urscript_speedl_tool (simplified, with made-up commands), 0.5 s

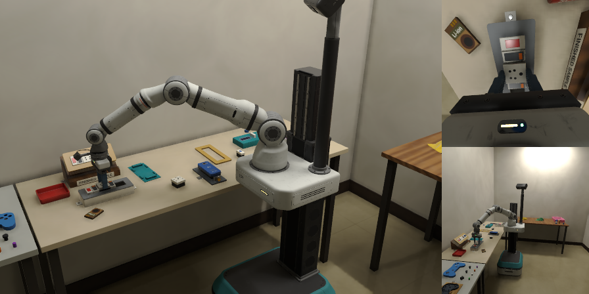R -501 872 1574, -1 100 1, -53 -1 85, 44. Base. Camera 1697, 0 41 91, 100 1 0

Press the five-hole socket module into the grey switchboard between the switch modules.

speedl(in_tool([-0.001, -0.001, 0.058, 0.00, 0.00, 0.00]), a=5)
rq_move(175)
set_base([0.000, 0.000, 0.000])
